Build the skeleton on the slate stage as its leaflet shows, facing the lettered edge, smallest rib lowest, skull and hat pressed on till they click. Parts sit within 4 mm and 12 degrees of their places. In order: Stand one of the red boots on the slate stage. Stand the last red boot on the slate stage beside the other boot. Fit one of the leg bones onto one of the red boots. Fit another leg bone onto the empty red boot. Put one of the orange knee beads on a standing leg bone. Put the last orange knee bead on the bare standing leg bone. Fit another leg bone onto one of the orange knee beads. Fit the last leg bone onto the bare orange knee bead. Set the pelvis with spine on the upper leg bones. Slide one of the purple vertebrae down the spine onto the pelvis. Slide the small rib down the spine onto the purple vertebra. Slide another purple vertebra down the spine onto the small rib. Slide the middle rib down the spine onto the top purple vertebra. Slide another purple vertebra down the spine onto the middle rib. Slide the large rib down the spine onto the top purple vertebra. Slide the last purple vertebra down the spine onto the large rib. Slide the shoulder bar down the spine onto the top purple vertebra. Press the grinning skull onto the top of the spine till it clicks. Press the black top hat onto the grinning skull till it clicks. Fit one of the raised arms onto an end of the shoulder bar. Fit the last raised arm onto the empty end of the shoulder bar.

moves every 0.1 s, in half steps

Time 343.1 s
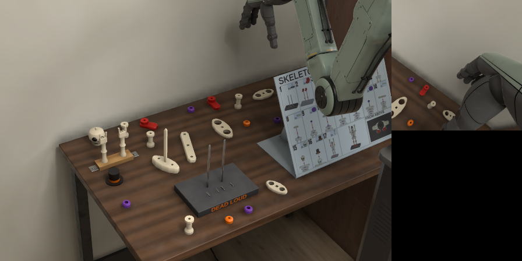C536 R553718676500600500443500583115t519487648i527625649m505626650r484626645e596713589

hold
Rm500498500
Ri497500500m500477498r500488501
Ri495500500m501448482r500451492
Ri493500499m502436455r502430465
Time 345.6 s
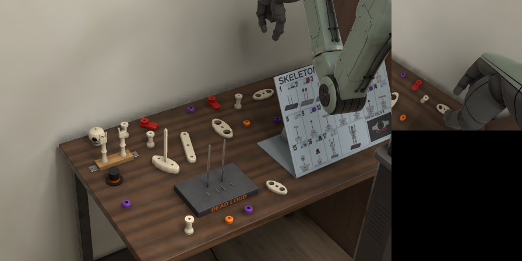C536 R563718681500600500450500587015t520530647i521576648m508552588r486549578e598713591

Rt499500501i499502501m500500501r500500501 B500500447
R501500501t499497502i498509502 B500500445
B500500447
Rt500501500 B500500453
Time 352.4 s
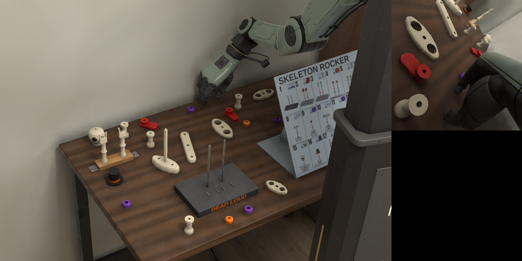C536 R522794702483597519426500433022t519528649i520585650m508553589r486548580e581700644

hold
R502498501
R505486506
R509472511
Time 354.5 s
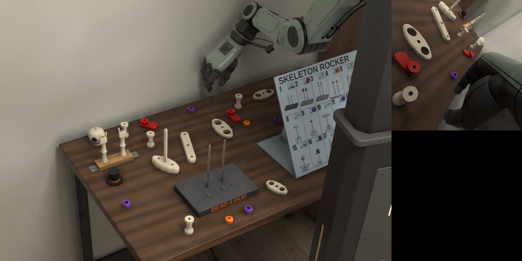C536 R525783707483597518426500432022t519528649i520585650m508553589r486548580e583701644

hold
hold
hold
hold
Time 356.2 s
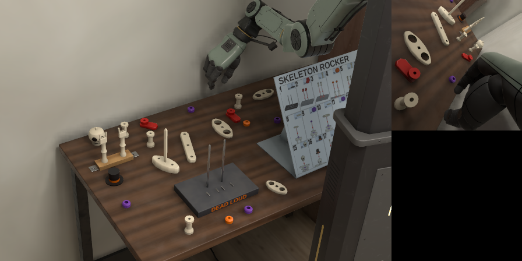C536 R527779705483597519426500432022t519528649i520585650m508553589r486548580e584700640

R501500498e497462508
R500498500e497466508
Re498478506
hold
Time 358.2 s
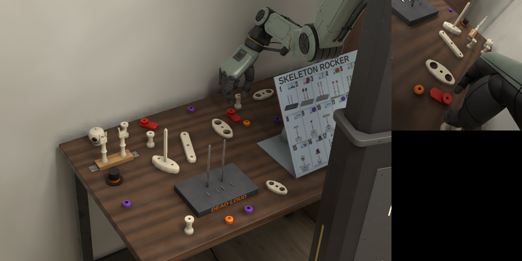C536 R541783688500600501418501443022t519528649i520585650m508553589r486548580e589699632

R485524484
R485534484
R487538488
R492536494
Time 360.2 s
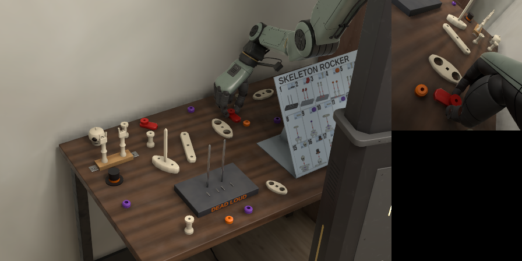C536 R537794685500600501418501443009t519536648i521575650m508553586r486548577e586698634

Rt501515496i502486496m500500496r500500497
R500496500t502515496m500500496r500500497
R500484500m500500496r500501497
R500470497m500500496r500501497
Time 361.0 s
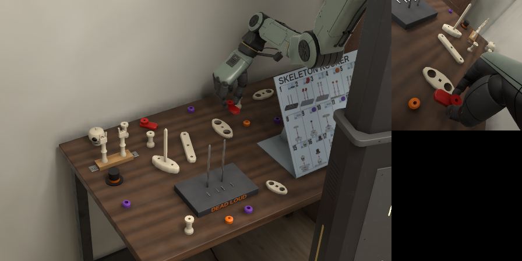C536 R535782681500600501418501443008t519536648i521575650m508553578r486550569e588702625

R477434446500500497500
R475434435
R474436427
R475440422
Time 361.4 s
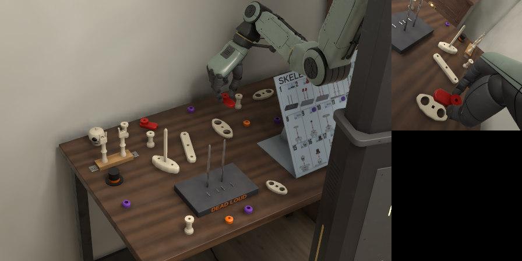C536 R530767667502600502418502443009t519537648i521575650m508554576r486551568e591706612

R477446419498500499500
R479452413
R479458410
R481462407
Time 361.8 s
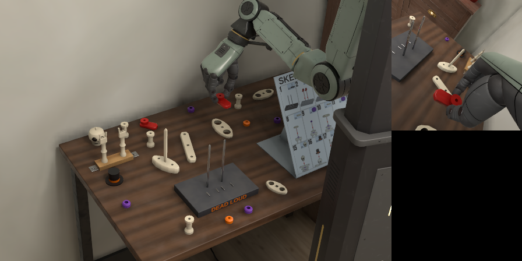C536 R525756649503600502418503443009t519537648i521575650m508554575r486551568e596709600

R482466405497502500500
R483470404
R483474401498502503500
R485478402
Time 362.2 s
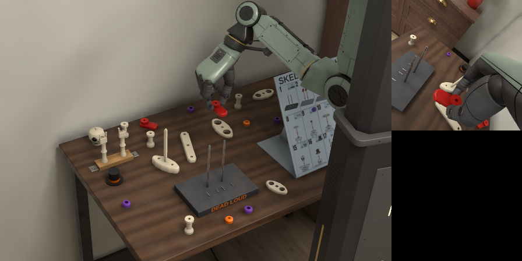C536 R521749627502600502417503445009t519537648i521575650m508554575r486551568e603709589

R486484401
R486488401496502502500
R489492403
R491496404498502503500
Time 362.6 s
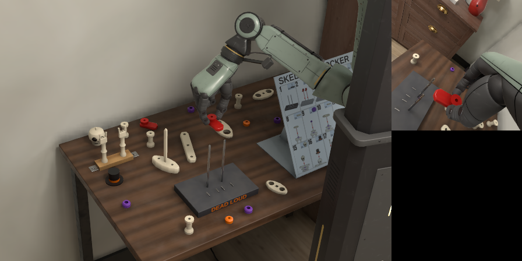C536 R519746608502600501416502445009t519537648i521575650m508554575r486551568e613709584

R491502417
R495506435498502503500
R496512458
R497518480
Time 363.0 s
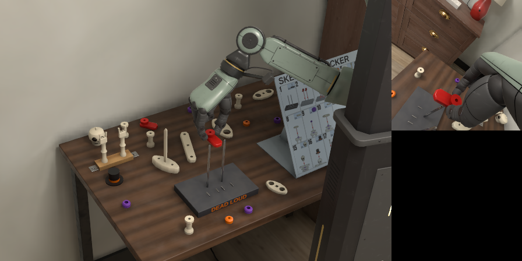C536 R517747591501600501415501447009t519537648i521575650m508554575r486551568e620708584

R497516493t503512497i502488496r500501500
Rt503507498i501493498
Rt502506499i500494499
Rm500500501
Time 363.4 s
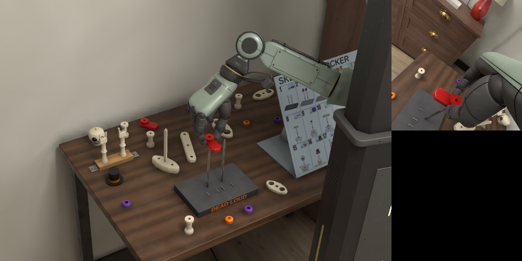C536 R517750590500600500415500447010t521536648i521575650m508554575r486552567e620708584

hold
R502494501i501493498r500500501
R502486501
R503486502
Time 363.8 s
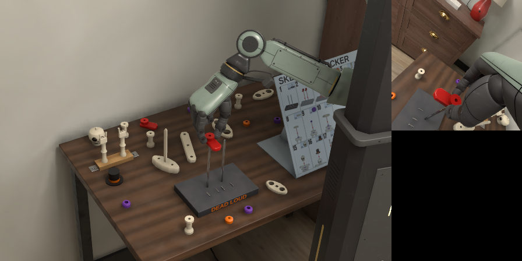C536 R517748590500600500416500447010t521536649i521575650m508554576r486552568e620708584

R505492504
R505504504
R503514502
R502514501
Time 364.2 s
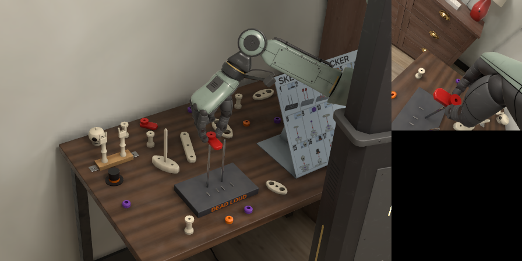C536 R518749591500600500415500447010t521536649i521575650m508554576r486552568e621708584

hold
R500502500500502500500
hold
hold
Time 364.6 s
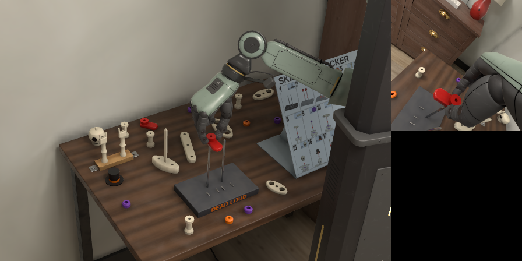C536 R518750591500600500415500447010t521536649i521575650m508554576r486552568e621708584

R500500500499498502500
R500502500496498502500t499506498
R499506502495498504500
R499506502495498504500
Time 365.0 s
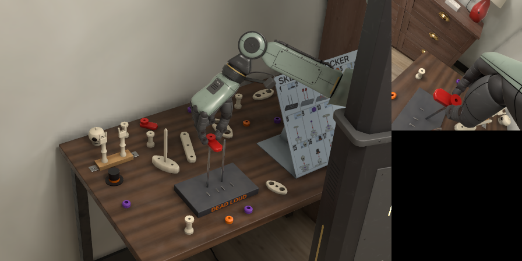C536 R518750591498600498416497446010t520536648i521575650m508554576r486552568e621707583

R500506500
R500506500
R500508500
R500508500
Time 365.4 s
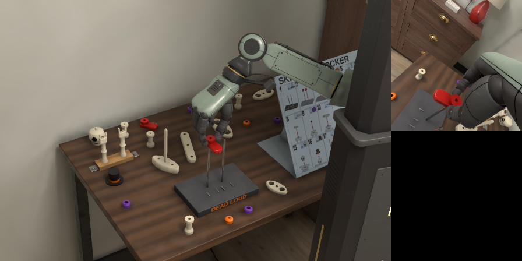C536 R518752591498600497416496446010t519536648i521575650m508554576r486552568e621707583

R500508500
R500508500
R500508500
R500508500
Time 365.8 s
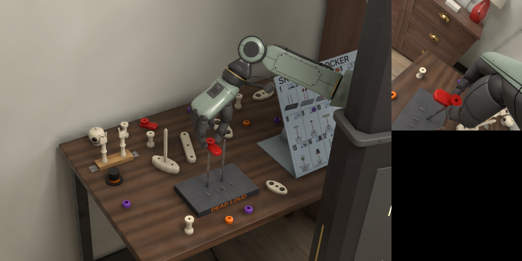C536 R518754591498600497416496446010t519536648i521575650m508554576r486552568e622707583

hold
R500502500
hold
hold
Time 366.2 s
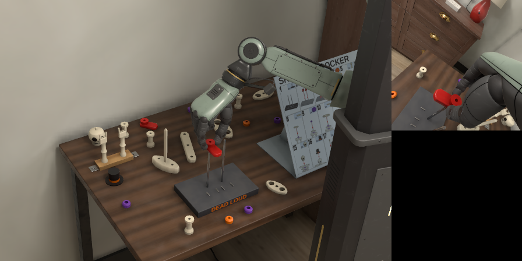C536 R518754591498600497416496446010t519536648i521575650m508554576r486552568e622707583

R500502500498498499500
R499516502495498496500
R498528503492500494500
R499528504481500489500
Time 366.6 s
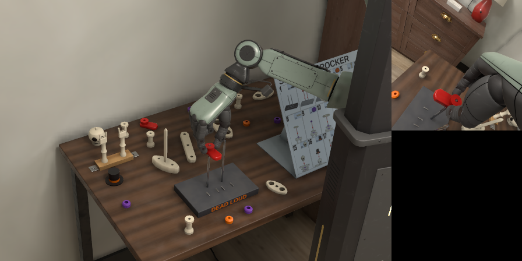C536 R518759591501600491416496445010t519536648i521575650m508554576r486552568e619708583

R498520506473500483500
R494514508470498480500t502507499i501492498
R494514508468498479500t503508498i502491497r500500499
R497516508468498479500t503510498i502489497
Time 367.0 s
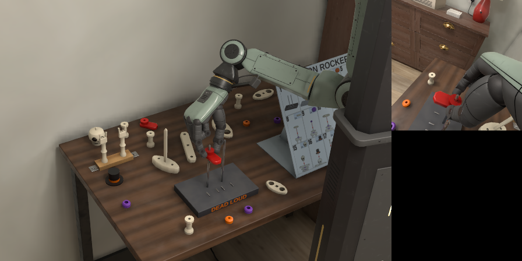C536 R517762592516593468416496445009t520536648i521575650m508554576r486552568e607709587

R498518506471498479500t502512497i502488496
R496526505476500482500t502513497i502487496m500500499
R498536503481500486500t502514496i502485495
R500554503
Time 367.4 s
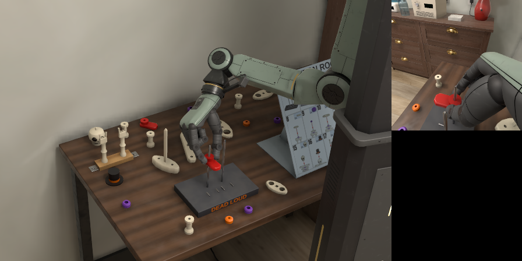C536 R517768592527584453416496445008t520537648i521575650m508554576r486552567e597709594

R500568500498500499500
R500572500
R502570501
R502556501
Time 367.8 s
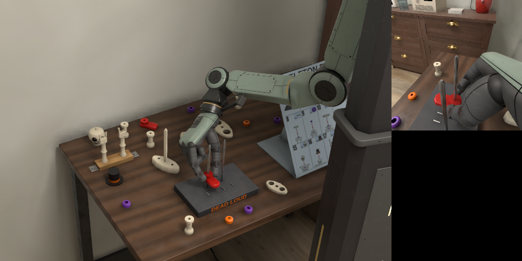C536 R517782592527583452416496445008t520537648i521575650m508554575r486552567e593709596

R500536500
R500518500
R502506501t501511497i502488496
Rt501510498i502489497
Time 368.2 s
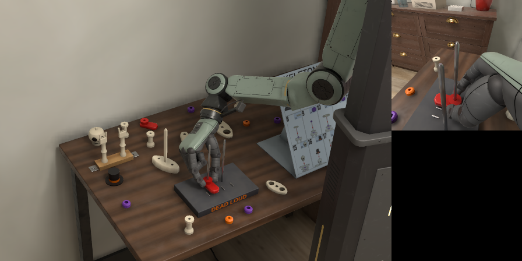C536 R517787592527584453416496446008t520537648i521575650m508554575r486552567e591709597

Rt500508498i501490497
Rt501510498i502488497
R500500500500504500500t500509498i501489497
R502502501500506500500t500510497i502487496
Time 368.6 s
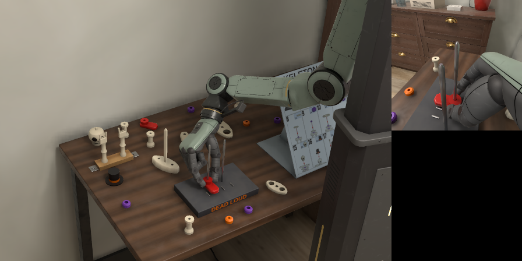C536 R517787592526584452416496447009t520537649i521575650m508554575r486552567e592709597

R503502500500506500500t500506499i501492498
R502502501500506500500
R502502501t501507498i502490497
R500504500t501509498i502489497
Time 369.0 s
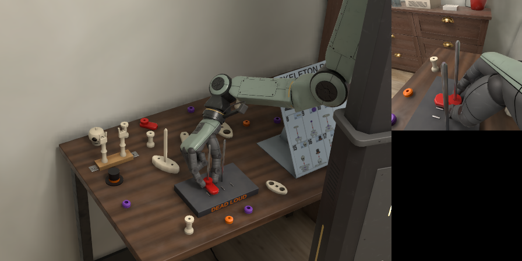C536 R517788592524584451414496450009t520537648i521575650m508554575r486552567e593709596

R500506500t501510497i502487496
R500508500t501509498i501489497
Rt501505499i501493498
Rt500506499i501492498
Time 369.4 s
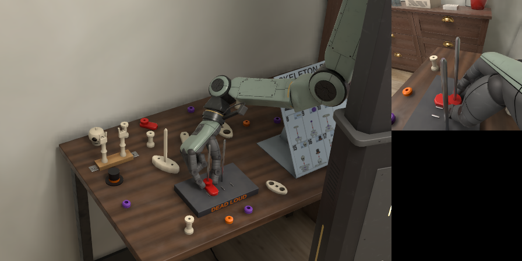C536 R517789592525584451414496450009t520537649i521575650m508554575r486552567e593709596

Rt500507498i501491497
Rt500509498i501489497
Rt500508498i501491498
Rt500502500i501497500
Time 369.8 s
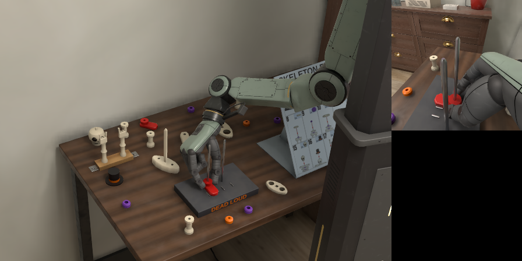C536 R517789592525584451414496450009t520537649i521576650m508554575r486552567e593709596

Rt500499500i500501500
hold
Rt500499500i500501500
Rt500499500
Rt500496500i500503500
Rt500496500i499503499
hold
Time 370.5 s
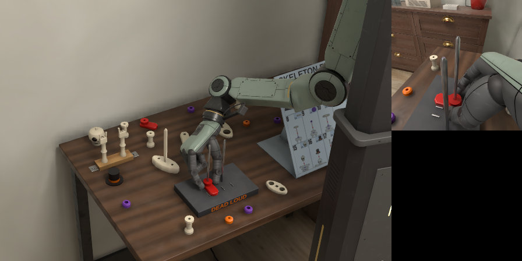C536 R517789592525584451414496450015t520532649i521580650m508554575r486552567e593709596

Rm500499506r500498505
hold
hold
hold
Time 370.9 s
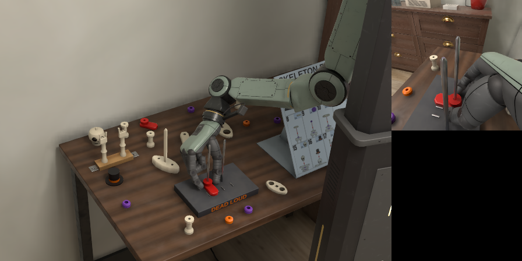C536 R517789592525584451414496450016t520532649i520581649m508553581r486550572e593709596

hold
R500498503
R495494511t499499500
R488490521
R484488528m500500503r500499503
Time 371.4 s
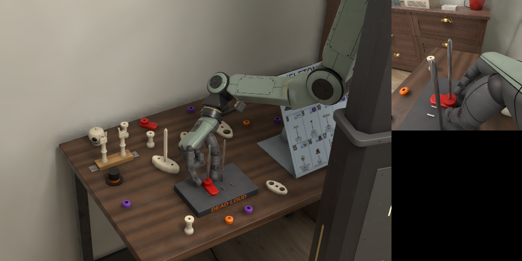C536 R516788595524584451414496450017t520531649i520581649m508553581r486550572e591709598

R486488527m500499504r500499505
R491490516m500498505r500499505
R496496505m500499504r500500504
hold
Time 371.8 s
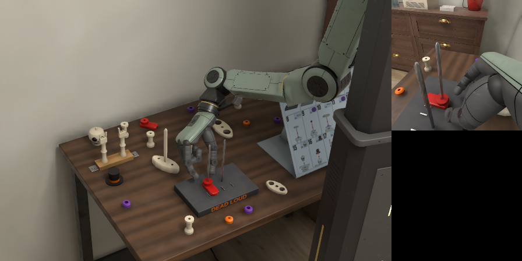C536 R514786598525584451414496450016t519531649i520581649m508551587r486548579e589708600

Rm500501502
R500498500500502500500t500497500i500503500r500500501
R500480503500508500500i499504500m499501502
R501458508500516500500
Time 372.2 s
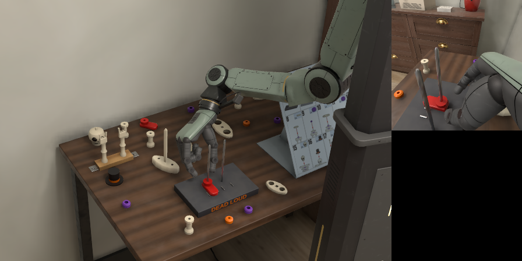C536 R514783599522584450411496454020t519528649i520584650m508552589r486549580e590708599

R502438514500524500500
R501424516500530500500
R499414522501534498500
R494412528501534498500
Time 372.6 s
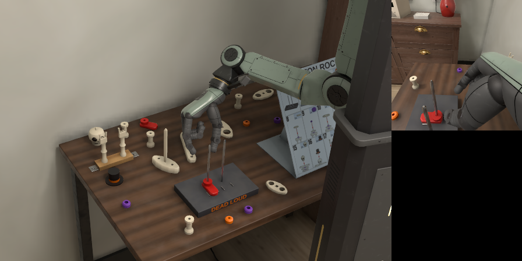C536 R513766603510585448403497476021t519528649i520585650m508552589r486549580e601709592

R490414535501536498500
R485416541501536498500
R481424550501536498500
R475432558501536498500
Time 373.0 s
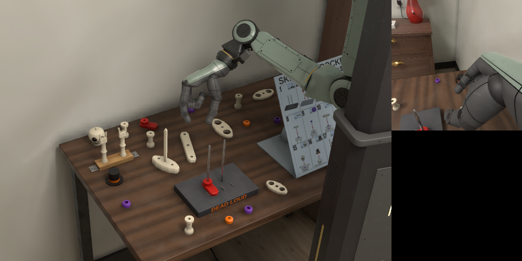C536 R509748613496585448400498503021t519528649i520585650m508552589r486549580e605709588

R469446566501536498500
R464462573501536498500
R462480576501536498500
R462496579501536498500
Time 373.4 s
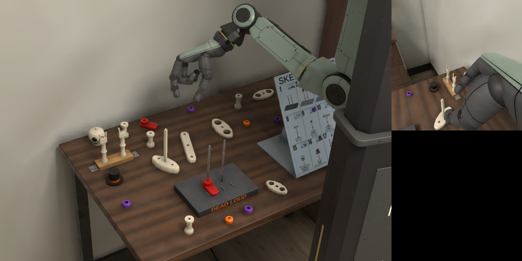C536 R500741629484586451405499531021t519528649i520585650m508552589r486549580e601709592

R462512579501538498500
R463526575500538500500
R464538570500536500500
R466546567502536501500
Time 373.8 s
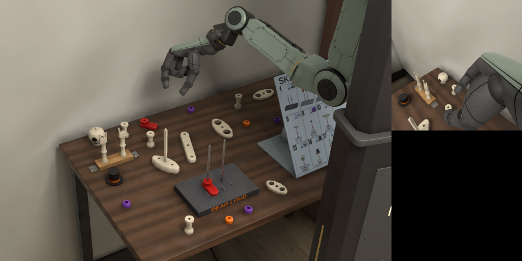C536 R493746644473585455415501553021t519528649i520585650m508552589r486549580e596709596

R468552561502538501500
R471560553502538501500
R472564549502538501500
R473568544502538501500
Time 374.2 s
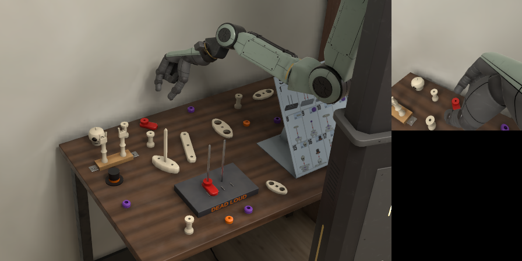C536 R484760659460585465436501577021t519528649i520585650m508552589r486549580e593709599

R473572537503538500500
R473576530503538500500
R474572523503536500500
R475568517503532500500
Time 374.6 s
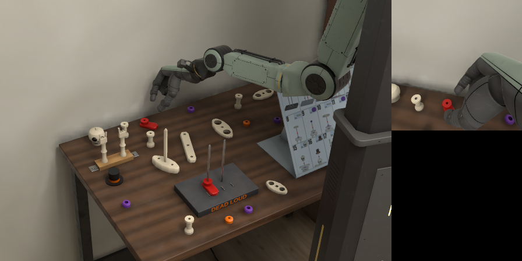C536 R478775666452585477459501591021t519528649i520585650m508552589r486549580e588708601

R479554509503526500500
R483542503503518500500
R490524500
R497510498
